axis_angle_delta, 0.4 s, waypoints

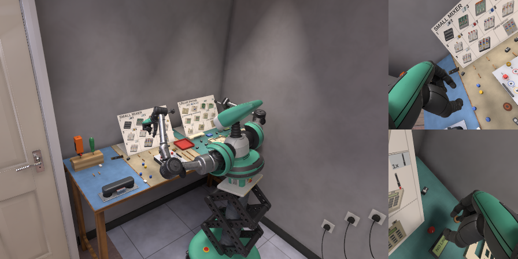R 496 -623 94, 1 0 -100, 8 -100 0, 15, tips 15 26 124, 15 68 126, 6 44 75, -10 41 66, -21 39 59. L 473 329 291, 0 0 -100, -98 17 0, 13, tips 16 -27 124, 15 -67 125, 6 -44 74, -10 -40 66, -21 -39 59. Base. Camera -560 1320 1065, 52 -72 -45, -78 -62 8

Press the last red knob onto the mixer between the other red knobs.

right position: -0.3 0.3 -1.0; rotation: -0.43 -0.13 0.89 0.5; thumb: 0.0 0.0 0.0; index: -0.1 0.0 -0.1; middle: 0.0 -0.1 0.0; little: 0.0 0.0 0.0
left position: 0.0 0.1 0.0; rotation: -0.23 0.33 -0.91 0.6; gripper: 1.3; thumb: 0.0 0.0 0.0; index: 0.0 0.0 0.0; middle: 0.0 0.0 0.0; ring: 0.0 0.0 0.0; little: 0.0 0.0 0.0
base: 0.0 0.0 0.0
